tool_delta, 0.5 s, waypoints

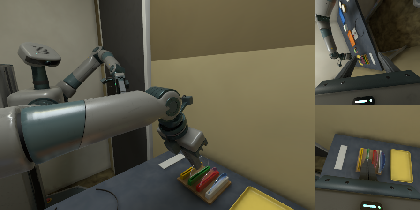R 118 288 400, 43 84 33, 62 -1 -78, 0. L -160 156 675, 29 61 -74, -17 79 59, 85. Camera 359, 0 23 97, 100 1 0

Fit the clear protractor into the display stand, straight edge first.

R495499512500504500499 L500500500500500500500
